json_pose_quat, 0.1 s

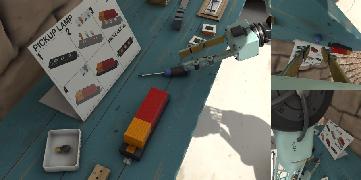R 791 231 70, 79 51 -34, -54 84 0, 56. Camera 623 1045 801, 28 -60 -75, -90 -43 0
{"arm": {"position": [0.791, 0.231, 0.070], "rotation": [0.553, -0.229, 0.785, 0.160], "gripper": 0.056}}

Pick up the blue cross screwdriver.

{"arm": {"position": [0.796, 0.235, 0.062]}}
